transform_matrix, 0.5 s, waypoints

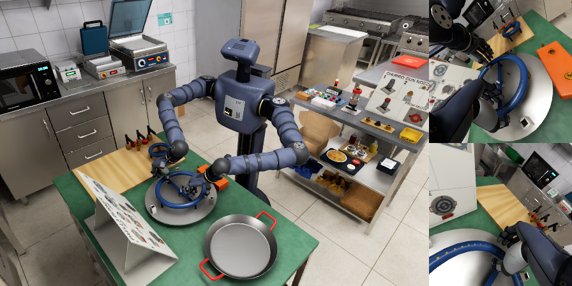R 611 -57 945, 3 3 -100, 17 -98 -2, 37, tips 15 21 124, 21 72 125, 4 73 126, -13 73 122, -28 75 110. L 575 147 951, 3 2 -100, -18 98 2, 37, tips 15 -21 125, 21 -72 126, 4 -73 126, -12 -73 122, -27 -75 109. Base. Camera 1199 688 1819, -65 -49 -59, -61 79 2
right matrix: 0.984 0.175 0.034 0.611 0.174 -0.984 0.028 -0.057 0.038 -0.022 -0.999 0.945; gripper: 0.037; thumb: 0.015 0.021 0.124; index: 0.021 0.072 0.125; middle: 0.004 0.073 0.126; ring: -0.013 0.073 0.122; little: -0.028 0.075 0.110
left matrix: -0.983 -0.179 0.033 0.575 -0.178 0.984 0.025 0.147 -0.037 0.018 -0.999 0.951; gripper: 0.037; thumb: 0.015 -0.021 0.125; index: 0.021 -0.072 0.126; middle: 0.004 -0.073 0.126; ring: -0.012 -0.073 0.122; little: -0.027 -0.075 0.109
base: 0.000 0.000 0.000

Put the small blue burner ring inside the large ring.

right matrix: 0.984 0.175 0.034 0.611 0.174 -0.984 0.028 -0.058 0.038 -0.021 -0.999 1.018; gripper: 0.036; thumb: 0.015 0.022 0.124; middle: 0.004 0.073 0.125
left matrix: -0.983 -0.179 0.034 0.574 -0.178 0.984 0.025 0.146 -0.038 0.018 -0.999 1.021; ring: -0.012 -0.073 0.121; little: -0.027 -0.074 0.109
